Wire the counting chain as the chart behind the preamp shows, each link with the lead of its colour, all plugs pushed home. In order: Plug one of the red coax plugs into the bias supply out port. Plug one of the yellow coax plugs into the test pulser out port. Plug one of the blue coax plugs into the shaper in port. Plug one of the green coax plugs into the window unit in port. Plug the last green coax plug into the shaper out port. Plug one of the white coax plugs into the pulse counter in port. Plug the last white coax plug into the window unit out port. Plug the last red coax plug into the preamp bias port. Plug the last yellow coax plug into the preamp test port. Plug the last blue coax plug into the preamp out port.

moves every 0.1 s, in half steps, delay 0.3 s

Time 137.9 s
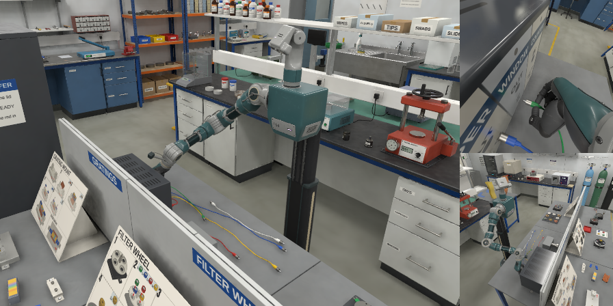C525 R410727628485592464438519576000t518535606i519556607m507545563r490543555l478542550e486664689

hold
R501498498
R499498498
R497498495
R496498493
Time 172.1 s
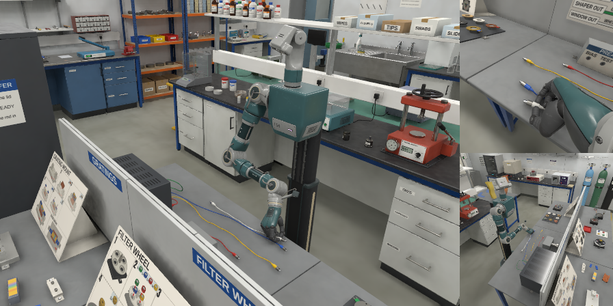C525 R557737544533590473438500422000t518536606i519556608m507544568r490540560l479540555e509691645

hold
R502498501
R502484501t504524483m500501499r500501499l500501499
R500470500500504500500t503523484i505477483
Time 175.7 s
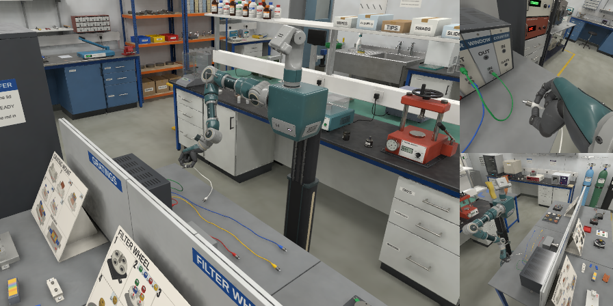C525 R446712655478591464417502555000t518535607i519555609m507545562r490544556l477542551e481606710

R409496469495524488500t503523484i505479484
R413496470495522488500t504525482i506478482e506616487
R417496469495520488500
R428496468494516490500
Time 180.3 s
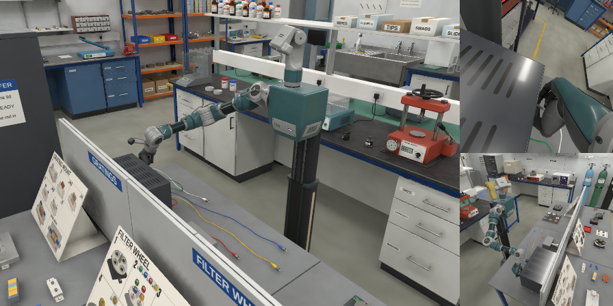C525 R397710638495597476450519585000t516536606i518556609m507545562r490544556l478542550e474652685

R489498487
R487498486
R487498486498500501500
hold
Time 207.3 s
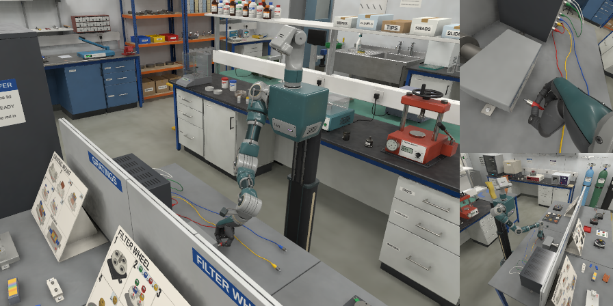C525 R498729524489594468438519576000t520535606i519556608m507545562r489544556l478542551e521681602

R538504529506508533500t502514492i503488493e540512505
R532536521503506526500t502517490i503486491e523504498
R515546512502502517500i503485490e502496492
R507538506502500507500t501512493i502489493r500500499e492492490
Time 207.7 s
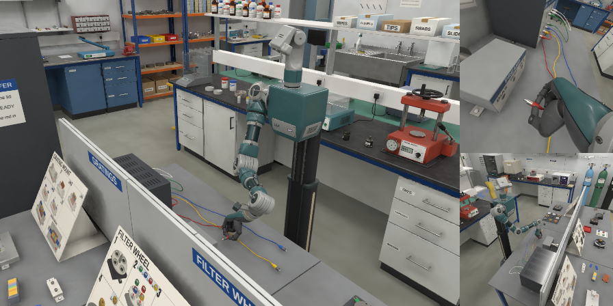C525 R505726530473592470439508579000t520536606i519556608m507545562r489544556l478542551e522683605

R503530503i502489494e492494492
R504526501500500500500t501510495i500490494e496496493
R502516501t502511494i496489493e497496495
hold
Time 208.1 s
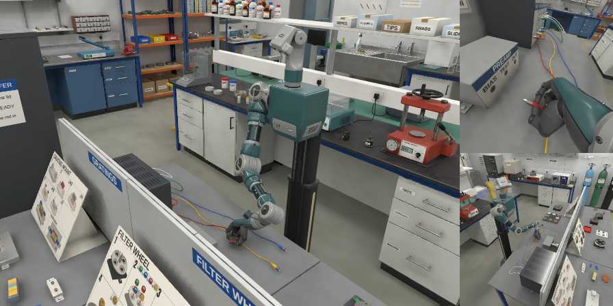C525 R508733533463589473440500580000t520536606i521556608m507545562r489544556l478542551e524682604

Rt501512494
hold
Ri502489494r500500501
Rt500508496i502492496m500499502r500499502l500499501
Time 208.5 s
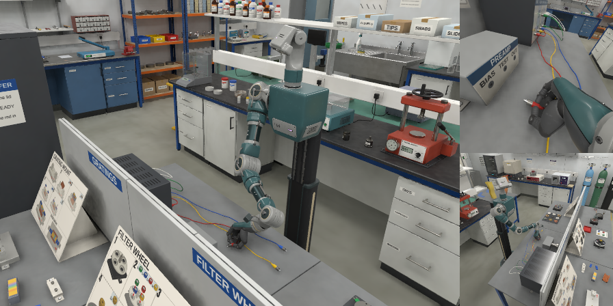C525 R508737533463589473440500580000t519535606i519556607m507545562r490543555l478542551e523682603

Rt500501500i500501498m500499506r500499504l501499503
Rt500494502i497508500m500499510r500498508l501497506e492496498
Rt499493500i497510500m500499509r500498509l501499505
Rt500492501i498509501m500500506r500498508l500499503
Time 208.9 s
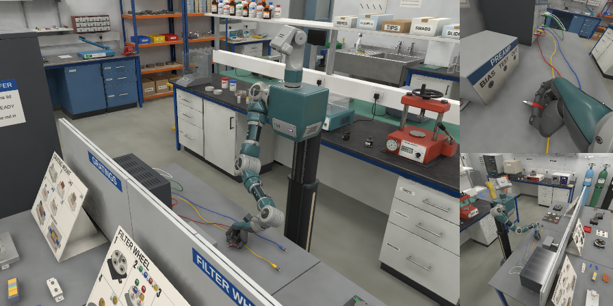C525 R508737533463589473440500580000t518535606i521556608m507545563r490543556l478541551e523682603

Ri499504500l500500502
Rt500496500r500500504
Ri500499500l501500502
hold
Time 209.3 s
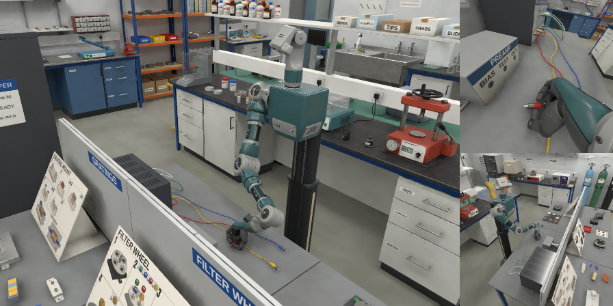C525 R508737533463589473440500580010t518529606i518565608m507543573r490540565l478539557e522681603

R502498501t499500500l501500502
R501490502t499501500r501501500l500500501
R501480502t500502500
R500470500t500502500r500500498
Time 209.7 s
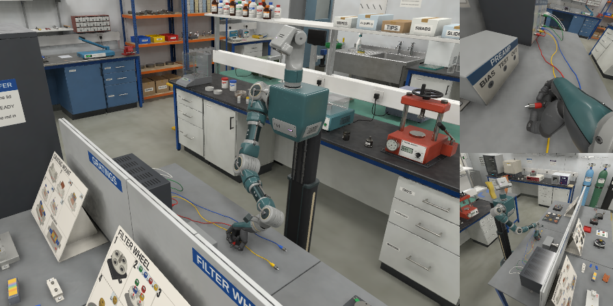C525 R508737533463589473440500580014t518526606i518566608m507544574r490540568l479539559e522681603

R502462499e516508509
R502472501r499500498e528514512
Rr500500499e519508507
R501498502
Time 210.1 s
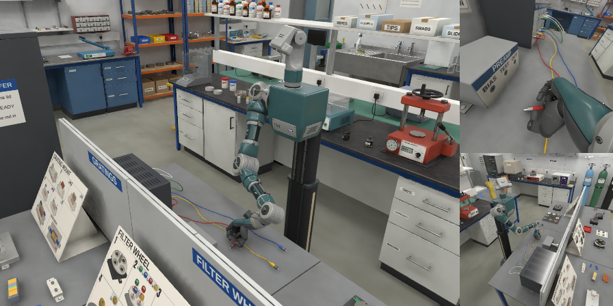C525 R508732533463589473440500580012t517527606i518566608m507544574r490540568l479539560e521681603

hold
hold
hold
hold
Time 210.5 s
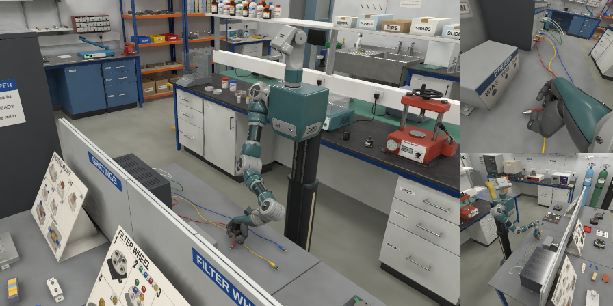C525 R508730533463589473440500580012t517528606i518566608m507544574r490540566l479539559e525683605

hold
hold
hold
hold
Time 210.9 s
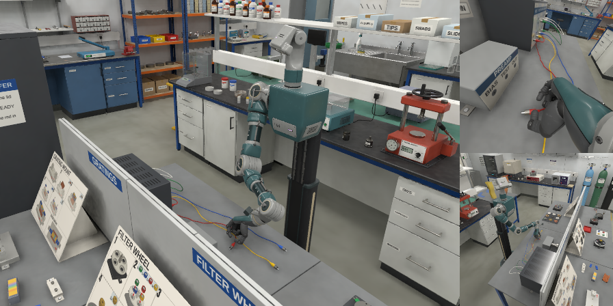C525 R508730533463589473440500580012t517528606i518566608m507544574r490540566l479539559e525683605

hold
hold
hold
R501498502
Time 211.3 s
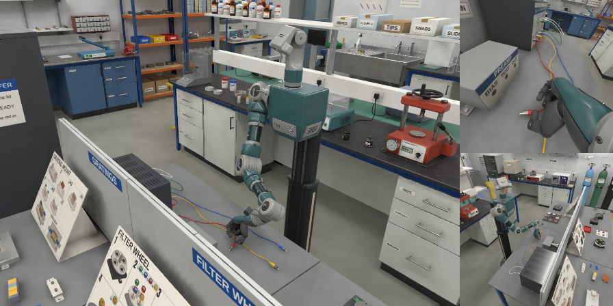C525 R508730533463589473440500580012t517528606i518566608m507544574r490540566l479539559e525683605

hold
hold
hold
hold
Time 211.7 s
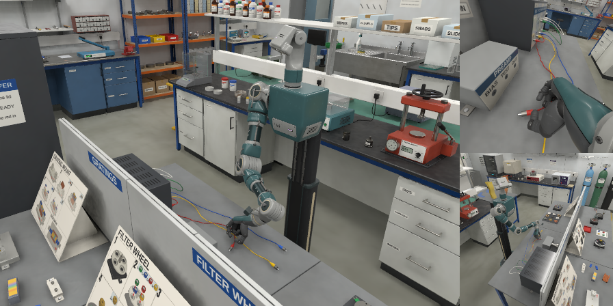C525 R508730533463589473440500580012t517528606i518566608m507544574r490540566l479539559e525683605

hold
R502500499501498498500
R503500497501496498500
R502500494503492497500
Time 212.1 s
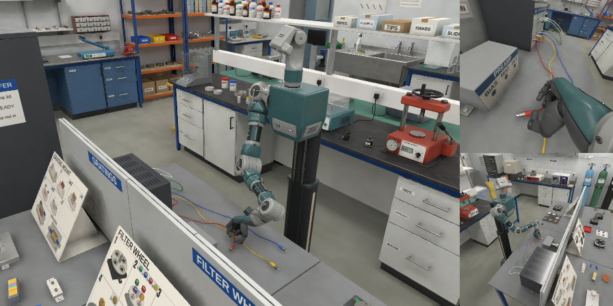C525 R508730533463589473440500580012t517528606i518566608m507544574r490540566l479539559e525683605

R503502490503488495500
R503502488504484493500
R504502486506478493500
R506504485508474492500
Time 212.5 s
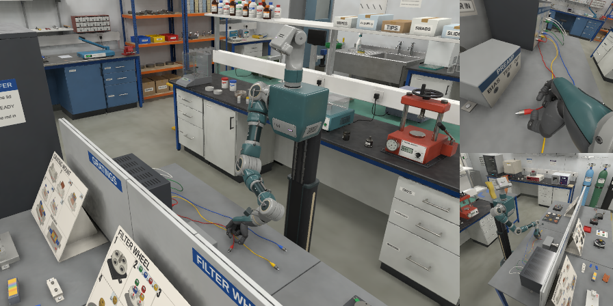C525 R508730532466590472437500577012t517528606i518566608m507544574r490540566l479539559e524683605

R507504481509470490500
R508504479509466490500
R508504477509464490500
R510504478511460490500
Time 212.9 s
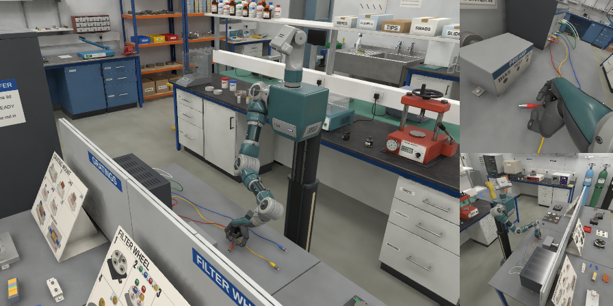C525 R510731528476593472424500565012t517528606i518566608m507544574r490540566l479539559e522683605

R513504476511454490500
R513502475513450491500
R515500475513446491500
R519500476512442493500
